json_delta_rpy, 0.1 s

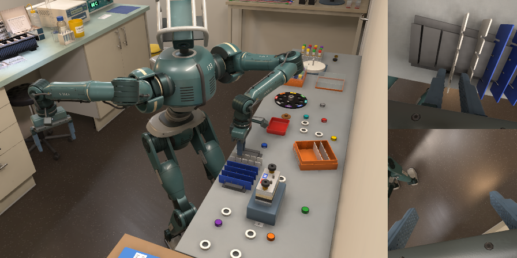R 57 -589 192, 0 0 -100, 0 -100 0, 110. L 382 12 60, -1 0 -100, 51 -86 0, 22. Base. Camera 1226 -757 915, -70 46 -55, 57 82 -5

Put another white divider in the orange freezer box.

{"left": {"position": {"x": 0.1, "y": -0.2, "z": -4.8}}}
